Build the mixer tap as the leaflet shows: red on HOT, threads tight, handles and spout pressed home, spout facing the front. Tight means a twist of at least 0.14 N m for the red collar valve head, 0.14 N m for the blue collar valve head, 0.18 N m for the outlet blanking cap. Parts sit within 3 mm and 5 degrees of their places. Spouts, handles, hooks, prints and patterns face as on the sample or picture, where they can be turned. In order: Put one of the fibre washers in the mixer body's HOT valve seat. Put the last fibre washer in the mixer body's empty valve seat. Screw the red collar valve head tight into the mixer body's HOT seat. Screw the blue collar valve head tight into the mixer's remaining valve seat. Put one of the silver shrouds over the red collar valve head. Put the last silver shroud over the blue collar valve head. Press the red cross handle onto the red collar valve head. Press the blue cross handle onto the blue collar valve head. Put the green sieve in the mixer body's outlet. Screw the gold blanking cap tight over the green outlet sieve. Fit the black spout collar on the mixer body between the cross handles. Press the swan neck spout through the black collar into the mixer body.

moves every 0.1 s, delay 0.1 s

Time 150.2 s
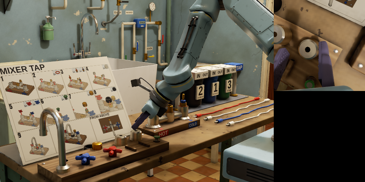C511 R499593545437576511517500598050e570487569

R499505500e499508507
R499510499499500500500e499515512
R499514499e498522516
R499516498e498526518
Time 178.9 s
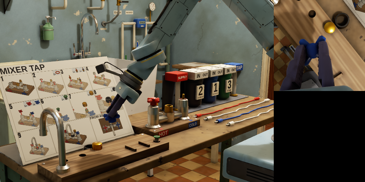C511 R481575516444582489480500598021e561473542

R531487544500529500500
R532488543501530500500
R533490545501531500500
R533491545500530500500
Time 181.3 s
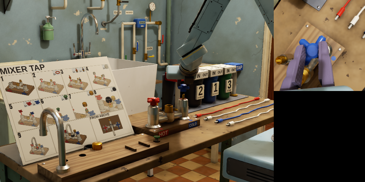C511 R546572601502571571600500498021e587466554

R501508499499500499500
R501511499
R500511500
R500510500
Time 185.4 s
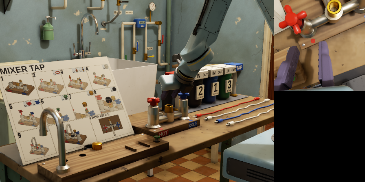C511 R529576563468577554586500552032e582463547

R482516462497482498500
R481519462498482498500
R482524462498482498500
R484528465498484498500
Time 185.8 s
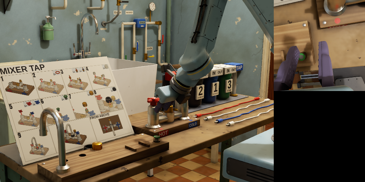C511 R521583547457580541568500573032e574468548

R489527475498488498500
R493521485499492499500
R498512494
hold
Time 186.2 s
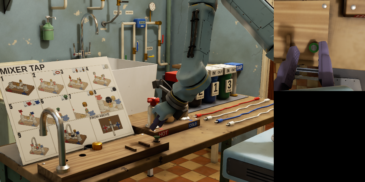C511 R517593537453582532556500583032e562478552

R500500500
hold
hold
hold
R500506501
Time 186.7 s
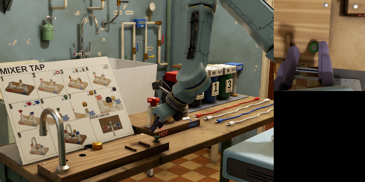C511 R516594537452582532556500583032e561479552

R499513500
R498515499
R499513498e490515508
R499508498
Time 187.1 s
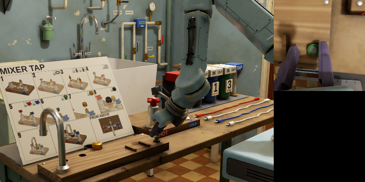C511 R516598537453582532556500583032e557483554

hold
hold
hold
R500500500500499500484
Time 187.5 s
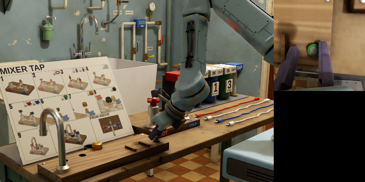C511 R516600536452582532556500583032e556486556

hold
hold
hold
hold
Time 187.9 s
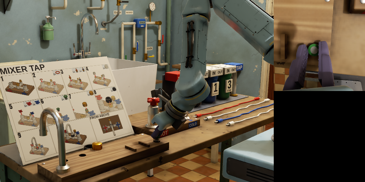C511 R516600536452582532555500583018e556486556

hold
R500491501
R500481502500501500500
R501469506500503500500
R501461513500505500500
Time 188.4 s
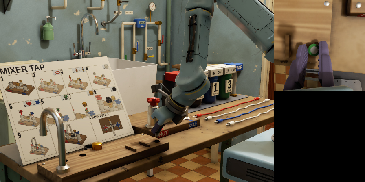C511 R516596537452582532556500583018e559482554

R501458524500507500500
R501460533500508500500
R502466541500509500500
R502471546500509500500
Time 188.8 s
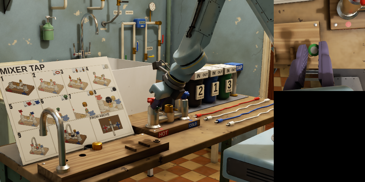C511 R516577548456582537564500576018e575466546

R502476549500510500500
R502482550500510500500
R502488553500510500500e509501508
R502494554500510500500
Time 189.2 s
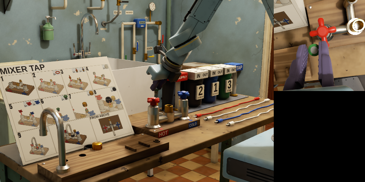C511 R517568570462582543575500566018e584460542

R502503553500510500500
R502512550500509500500
R502523544500508500500
R502530534500506500500
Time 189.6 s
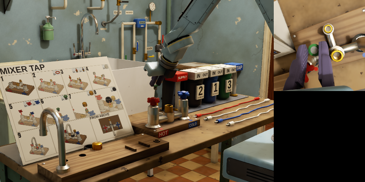C511 R518571592469582548584500555018e584465550

R501528521500504500500
R500521510501503500500
R500511503
hold
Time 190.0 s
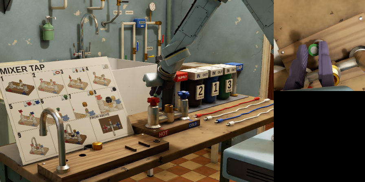C511 R518581600472582550587500550018e580473561

hold
hold
R501505499
R501510499
R501513499499501500500
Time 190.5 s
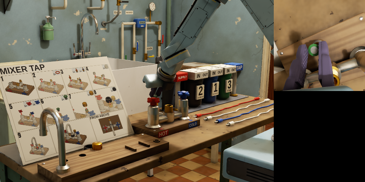C511 R518582600472582550587500550018e580475562

R500511499
R500506500
R500502500
hold
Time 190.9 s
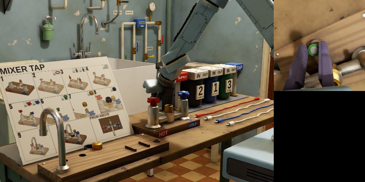C511 R518587600472582549587500549018e579477564

hold
R500500500500500500508
hold
hold
hold
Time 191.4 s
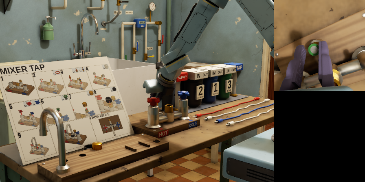C511 R518587600472582549587500549026e579477564

hold
hold
R501491500500500500516
R501482498499500500500
R494475485497500498500e503482479
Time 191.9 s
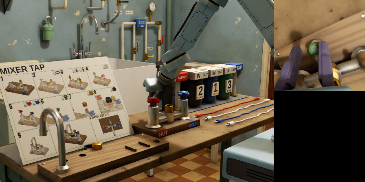C511 R519584600472582549587500549032e579476563

R485474471495501497500e497482474
R477479459493501496500e491487476
R474488454492501496500e488495484
R473496451491502495500e485501491
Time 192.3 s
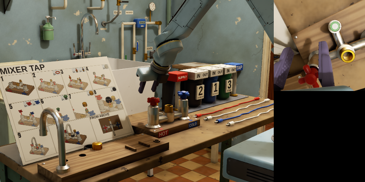C511 R513575589476586544588500548042e578469554

R473500449491502495500e482506495
R473503450490502495500
R473506451490502495500
R473508450489502495500
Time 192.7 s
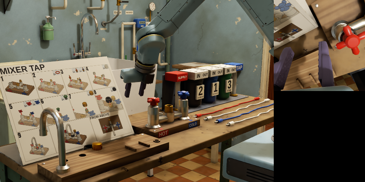C511 R500575565484594531589500546042e571471551

R474511451489501495500
R473513451490501495500
R473515451491502495500
R474519452490502496500
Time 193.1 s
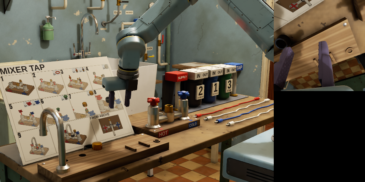C511 R489579543492598516590500544042e559479549

R475522455491501496500
R478526459492501496500
R480528462493501497500e471532495
R486525475495501499500
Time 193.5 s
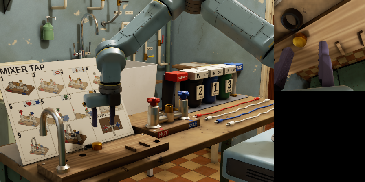C511 R479590524499600504591499542042e544491546

R492520486497501500500
R497511494
hold
R500500500
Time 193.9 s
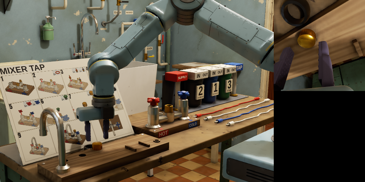C511 R476597518500600500591500541042e538499545

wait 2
R499503501500500499500
R498507501
R497512500
R497513499
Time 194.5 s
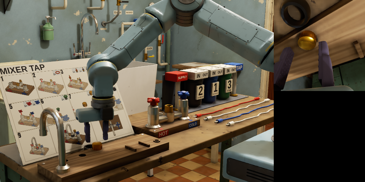C511 R475598519501600500591500541042e537500545

R497512499
R498509499499499500500
hold
R500501500500500500500
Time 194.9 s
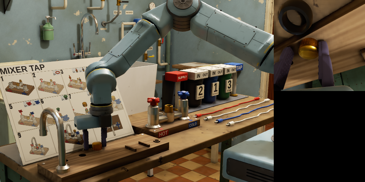C511 R474603518501600500591500541042e534504545

hold
hold
R500500500500500500460
R500500500500500500460
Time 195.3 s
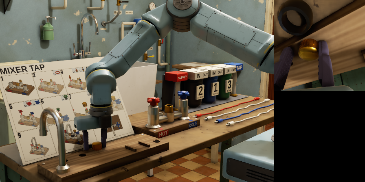C511 R474603518501600500591500541042e534504545

R500500500500500500460
hold
hold
hold
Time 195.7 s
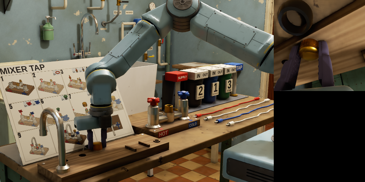C511 R474603518501600500591500541028e534504545

hold
hold
R500491500
R501481503
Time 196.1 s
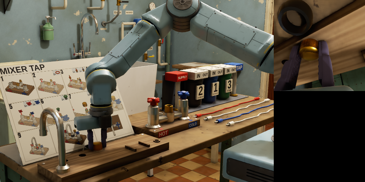C511 R474603518501600500591499541028e534504545

R506471512500499500500
R512466522500498500500
R517466531500497500500
R521469536500496499500
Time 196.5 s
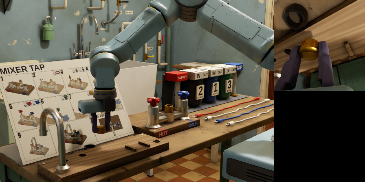C511 R477590525500600500590500543028e541496547

R523473541500496499500e533481522
R524476542500496500500
R524479544500496500500
R524482544500496500500
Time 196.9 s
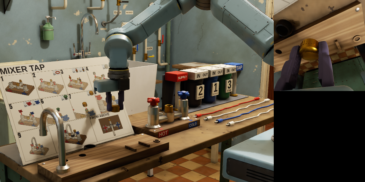C511 R487579542500600500587500549028e554487555

R525485545500496499500
R526487545500495499500
R525489545500495500500
R526492546500496500500
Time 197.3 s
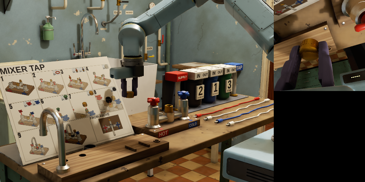C511 R498572562501600500584499555028e568483562

R526496547500496500500e527501519
R526499546500496500500e525504519
R526505546500496500500e522507518
R525511545500496500500e519510517
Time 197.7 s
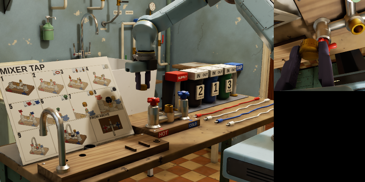C511 R509571582501600499580500560028e580482570

R523519541500497499500e515514518
R519525534500497499500
R512525522
R507520512
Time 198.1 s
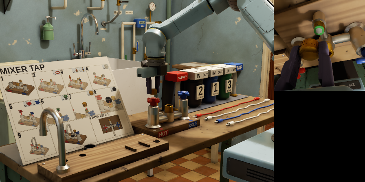C511 R517578597501600499577500563028e586488578

R503511505
hold
hold
hold
R501504499501499501500
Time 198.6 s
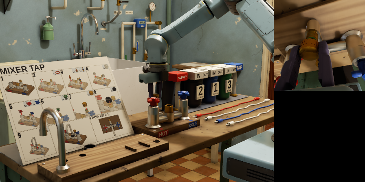C511 R519584600501600499577499564028e586491580

R502509498
R502511499
R500510500
hold
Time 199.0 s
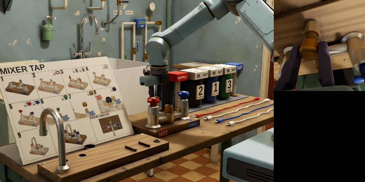C511 R520586600500600500576499564028e586492581

hold
R500501499
hold
R500501499500503500500
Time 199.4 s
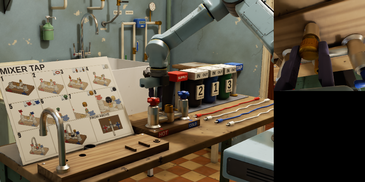C511 R520588600500600501577499564028e586493581

R501501496500521500500e487488486
R502501494500542500500e481482479
R501501493500551500500e484485482
R500501492499553500500
